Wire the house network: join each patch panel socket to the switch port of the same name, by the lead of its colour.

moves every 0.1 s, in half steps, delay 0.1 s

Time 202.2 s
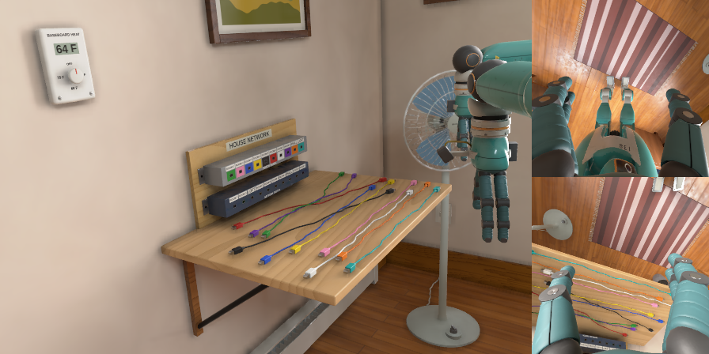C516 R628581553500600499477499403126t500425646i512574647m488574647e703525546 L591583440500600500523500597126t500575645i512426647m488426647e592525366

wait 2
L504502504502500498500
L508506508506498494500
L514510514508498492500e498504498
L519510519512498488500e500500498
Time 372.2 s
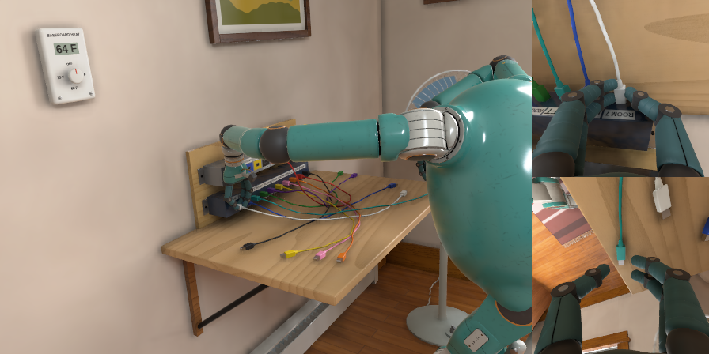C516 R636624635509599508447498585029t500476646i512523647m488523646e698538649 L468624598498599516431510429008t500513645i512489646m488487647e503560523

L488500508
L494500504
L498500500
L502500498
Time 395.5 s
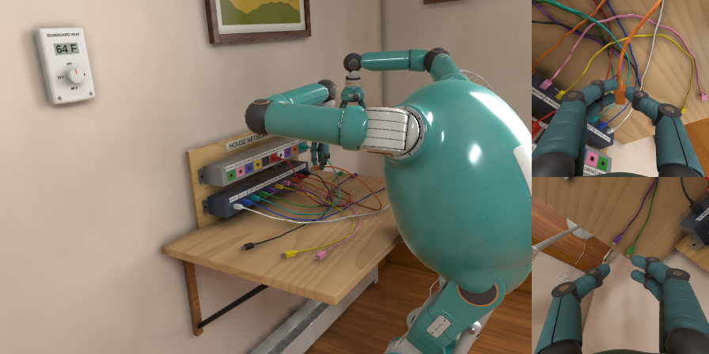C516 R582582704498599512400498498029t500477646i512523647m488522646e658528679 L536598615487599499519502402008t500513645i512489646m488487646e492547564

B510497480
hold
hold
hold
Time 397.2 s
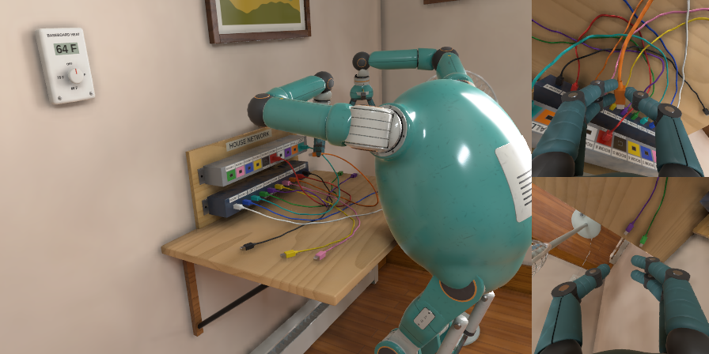C516 R588582709499599512400499504029t500477646i512523647m488522646e661528680 L537592637490599508479505402008t500513645i512489646m488487646e496545577

L496480556504538498500
L496482558504538500500
L496486560506538500500
L496490564506536498500
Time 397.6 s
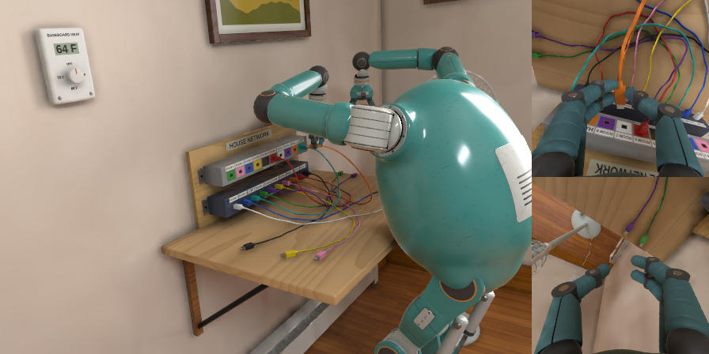C516 R588582709499599512400499504029t500477646i512523647m488522646e661528680 L536588650494599512452508413008t500513645i512489646m488487646e501544582

L492504566504532498500
L490520562502526498500
L482538549502514500500
L473548531
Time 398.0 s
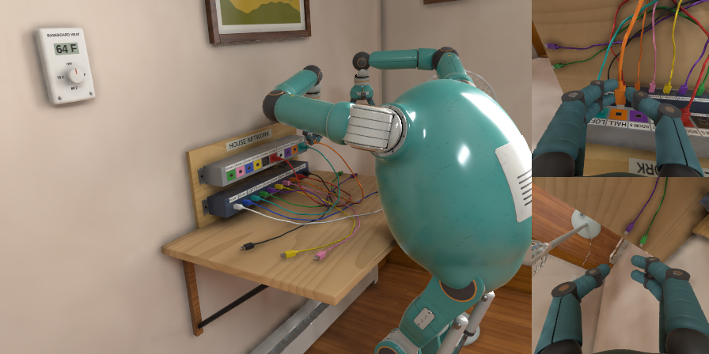C516 R588582709499599512400499504029t500477646i512523647m488522646e661528680 L535590663499599515435510425008t500513645i512489646m488487646e507547587

L469538523
L471522521e506504504
L484508513
hold
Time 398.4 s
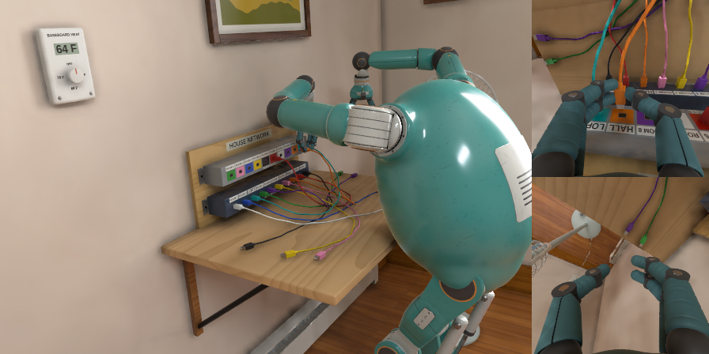C516 R588582709499599512400498504029t500477646i512523647m488522646e661528680 L528597668498599515434510425008t500513645i512489646m488487646e509549588

hold
hold
hold
hold
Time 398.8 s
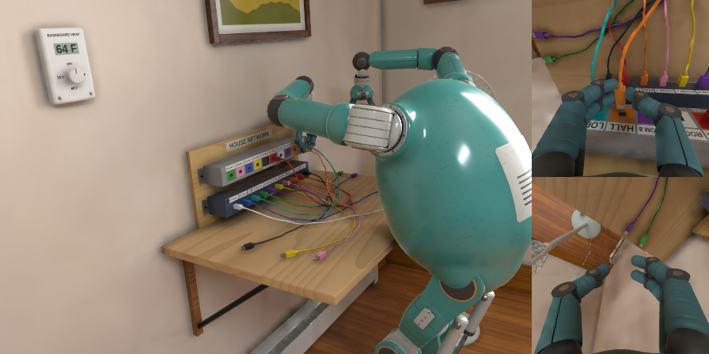C516 R588582709499599512400498504029t500477646i512523647m488522646e661528680 L528597668498599515434510425008t500513645i512489646m488487646e508549588

hold
hold
L492500504498502500500
L484500509496504498500
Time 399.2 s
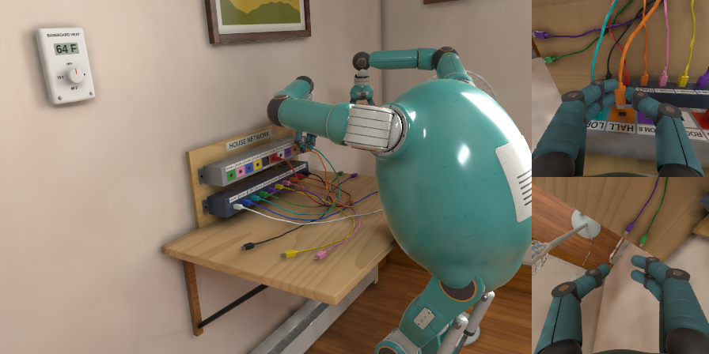C516 R588582709499599512400498504029t500477646i512523647m488522646e661528680 L528597669498599515434510426008t500513645i512489646m488487646e509549589

L484500511
L486498510
L486498510
L486500508
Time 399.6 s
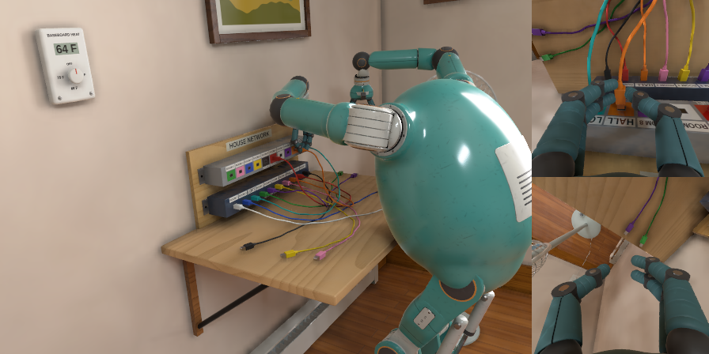C516 R588582709499599512400498504029t500477646i512523647m488522646e661528680 L525597671500599513433510426008t500514645i512489646m488487646e511549590

L490500506
hold
hold
hold
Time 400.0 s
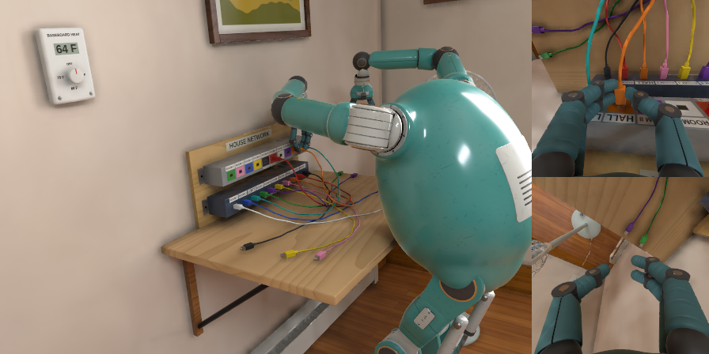C516 R588582709499599512400498504029t500477646i512523647m488522646e661528680 L524597671500599513433510426008t500514645i512489646m488487646e511549591

hold
L490500508
L484500513
L478500515
L475500517
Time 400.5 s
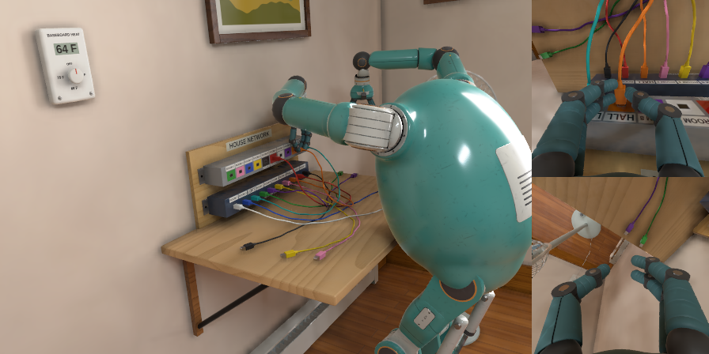C516 R589582709499599512400498504029t500477646i512523647m488522646e661528680 L523597672500599513433509427008t500514645i512489646m488487646e513548592

hold
hold
hold
hold
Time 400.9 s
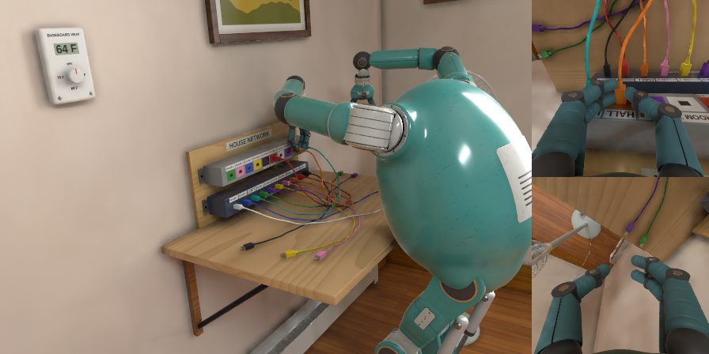C516 R589582709499599512400498504029t500477646i512523647m488522646e661528680 L523597672500599512432509427008t500514645i512489646m488487646e514548592

hold
L488500508
L492500504
L498500500
L502500498
hold
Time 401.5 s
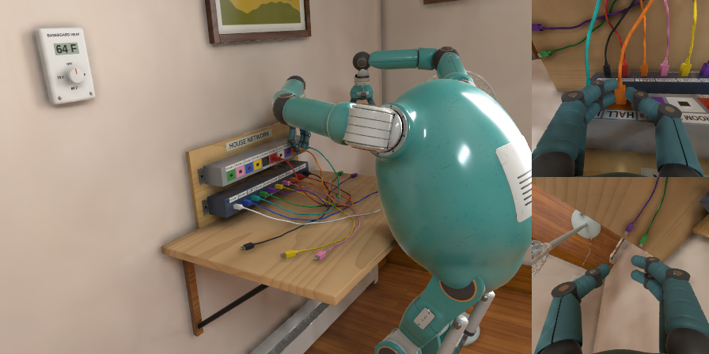C516 R588582709499599512400498504029t500477646i512523647m488522646e661528680 L523597672499599513433509426008t500513645i512489646m488487646e512549591

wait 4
Lt500487494i500510496m500510496
Lt500496497i500502498m500502498
Lt500506500i500492500m500494500
Lt500510501i500489501m500491501
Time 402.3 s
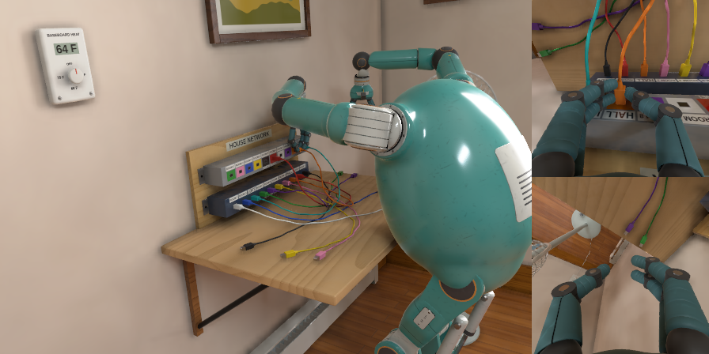C516 R588582709499599512400498504029t500477646i512523647m488522646e661528680 L523597672499599513433510426012t500515644i512487646m488485646e512549591

Lt500510501i500488501m500491501
L500500500t500506501i500494501m500495501
Lt500502500i500498500m500498500
hold
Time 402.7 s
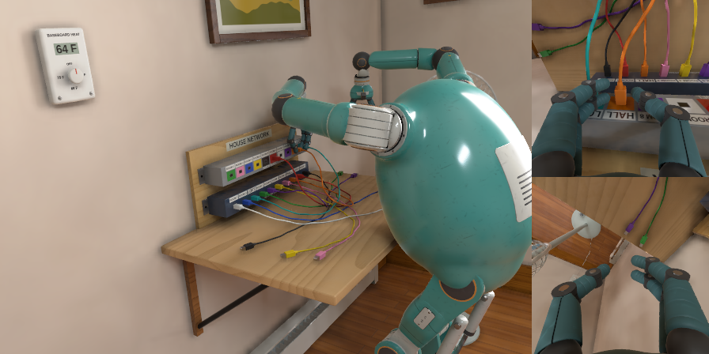C516 R588582709499599512400498504029t500477646i512523647m488522646e661528680 L523597672499599514433510426029t500524645i512478647m488477647e512549591

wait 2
L502488496
L506466490
L515450473500492500500
L526454451498480500500
L526470427498472502500e453480460
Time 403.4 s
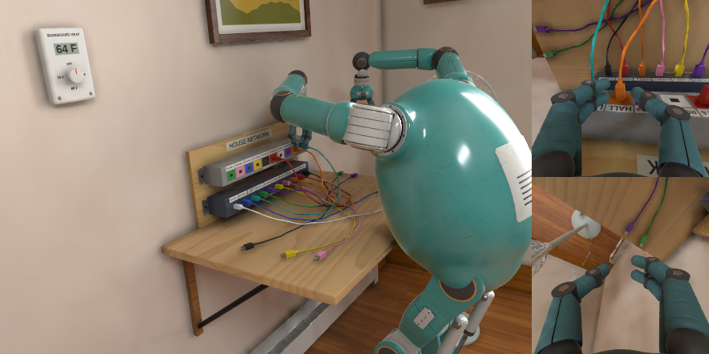C516 R588582709499599512400498504029t500477646i512523647m488522646e661528680 L525590668499599514436510423029t500524645i512478647m488477647e508545588

L513486408498466502500
L495498398498462500500
L476500395498462500500
L464502395496462500500
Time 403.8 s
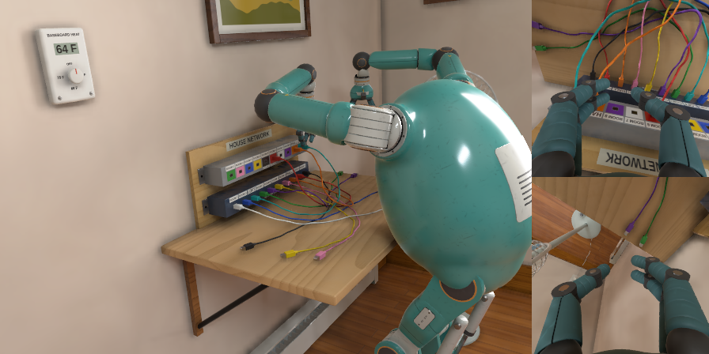C516 R588582709499599512400498504029t500477646i512523647m488522646e661528680 L527587648494599512458509410029t500524645i512478647m488477647e495544574

L460504395496462500500
L459506397496462500500e451496416
L459510397496462498500
L461514397496462498500
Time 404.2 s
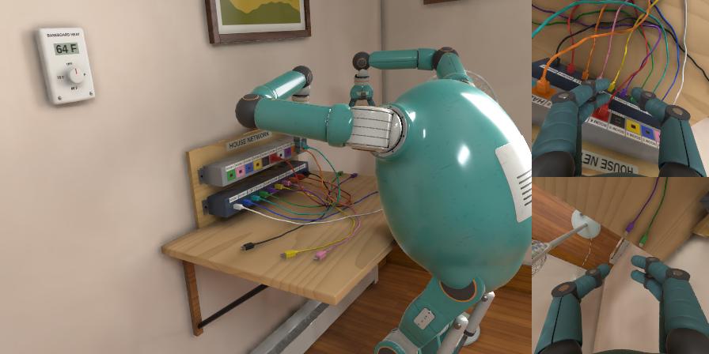C516 R588582709499599512400498504029t500477646i512523647m488522646e661528680 L518587625490599509485507401029t500524645i512478647m488477647e484543556

L461516397496462500500
L461518399496462500500
L459518399496462500500
L461522401498464500500
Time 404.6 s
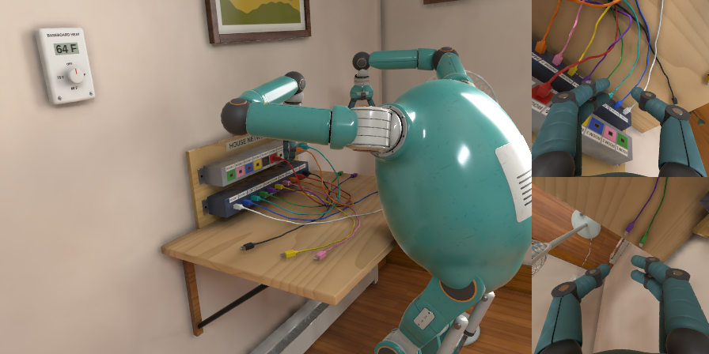C516 R588582709499599512400498504029t500477646i512523647m488522646e661528680 L510591603489599504514506401029t500524645i512478647m488477647e478544534

L463526405498464500500
L465534411496464500500e503492400
L467542419496464498500
L472552429498466498500
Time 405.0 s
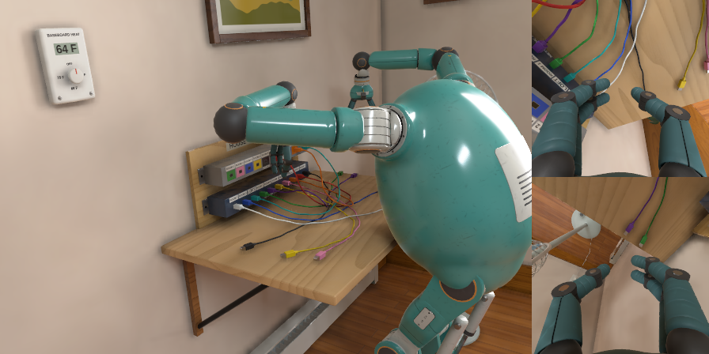C516 R588582709499599512400498504029t500477646i512523647m488522646e661528680 L502597582488599499540504408029t500524645i512478647m488477647e478543512

L474560437498470500500
L474560441498470500500
L474562439498468500500
L476562441498470500500
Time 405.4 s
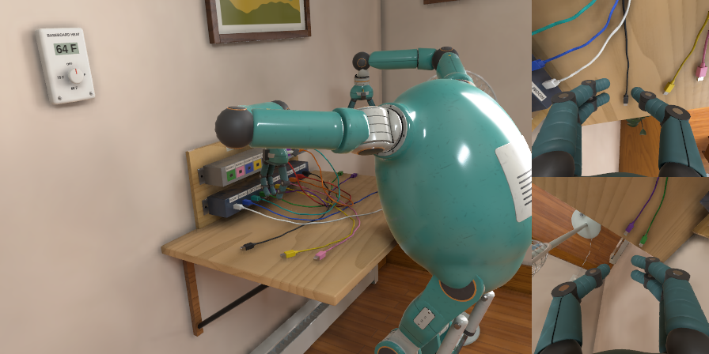C516 R588582709499599512400498504029t500477646i512523647m488522646e661528680 L496610568489599495561503421029t500524645i512478647m488477647e482544498

L476560441498470500500
L478552449500474500500
L483542459500480500500
L489526474500488500500
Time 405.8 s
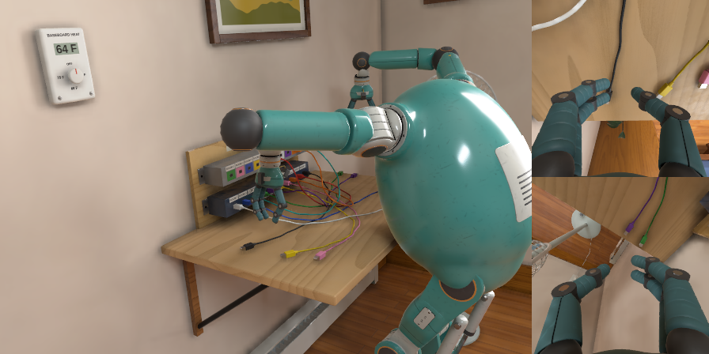C516 R588582709499599512400498504029t500477646i512523647m488522646e661528680 L492622556491599492576502435029t500524645i512478647m488477647e486543489

L496510490
hold
hold
B496499500
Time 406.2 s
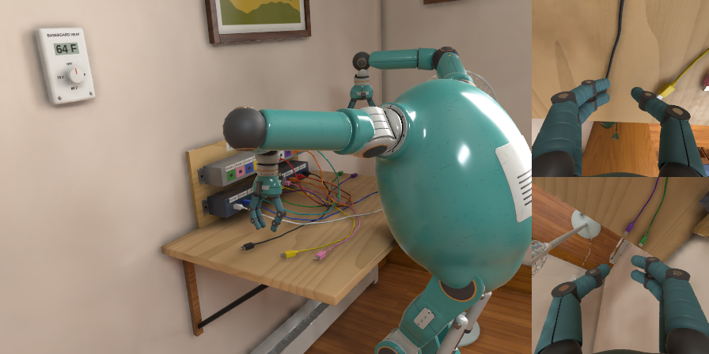C516 R588582709499599512400498504029t500477646i512523647m488522646e661528680 L491625553491599492578502438029t500524645i512478647m488477647e486543488

B486497500
B471494500
B457490500
B448488500
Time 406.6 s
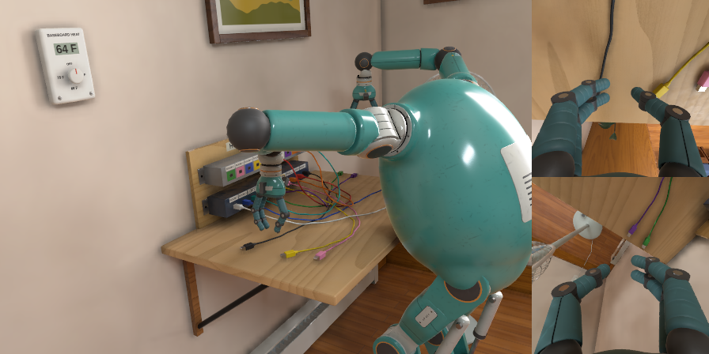C516 R594583705499599512400499504029t500477646i512523647m488522646e670528674 L497625549491599492578502437029t500524645i512478647m488477647e496543482

B443487499
B444487499
B450489500
B460491500
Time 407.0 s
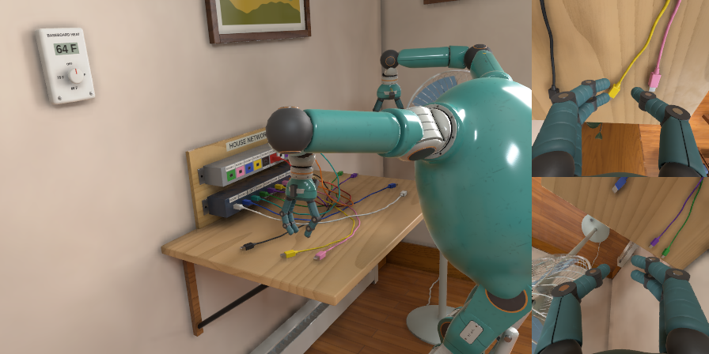C516 R617582691499599512400498504029t500477646i512523647m488522646e691528660 L519624535491599492578502437029t500524645i512478647m488477647e516543468

B472494500
B487497500
hold
hold
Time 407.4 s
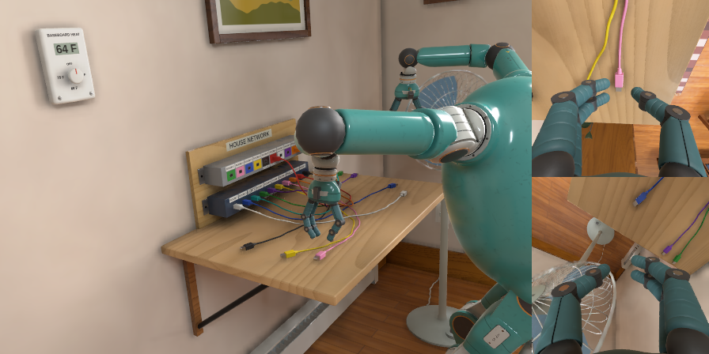C516 R626582684499599512400498504029t500477646i512523647m488522646e698528655 L528624529490599492578503437029t500524645i512478647m488477647e523543464

hold
hold
hold
hold
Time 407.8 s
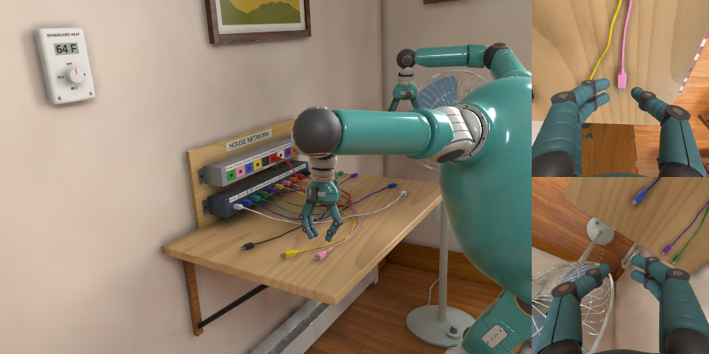C516 R625582685499599512400498504029t500477646i512523647m488522646e697528656 L527624530491599492578502437029t500524645i512478647m488477647e522543464

hold
hold
hold
L500518500i500501500m500501500
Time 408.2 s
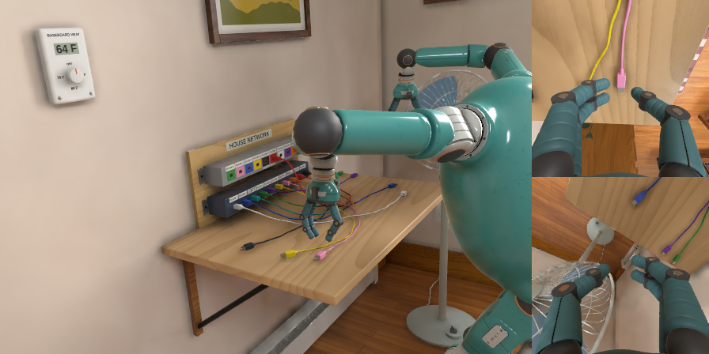C516 R625582685499599512400498504029t500477646i512523647m488522646e697528656 L527624530491599492578502437029t500524645i512478647m488477647e522543464

L500536500t500495499i500504499m500504499
L502546500t500497500i500503500m500503500
L502544500t500496499i500504499m500503499
L500536500t500491497i500508498m500507498
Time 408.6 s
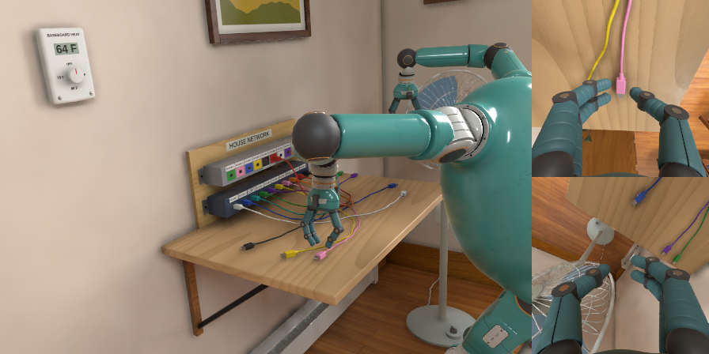C516 R625582685499599512400498504029t500477646i512523647m488522646e697528656 L527632530491599492578502437023t500521645i512480646m488480646e521547466

L500528500t500498500i500502500m500501500
L500516500t500495499i500504499m500504499
L500506500t500504502i500496501m500498501
Lm500498501
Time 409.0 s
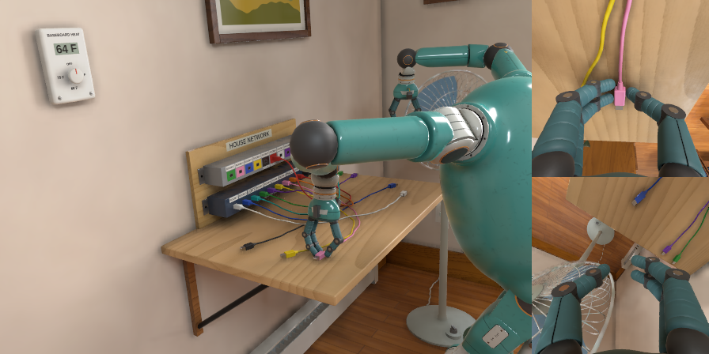C516 R625582685499599512400498504029t500477646i512523647m488522646e697528656 L527637530491599492578502437014t500516644i512485645m488484645e520549467

Lt500505502i500494502
Lt500505502
Lt500506502i500494502
Lt500506502
Lt500506502i500495502
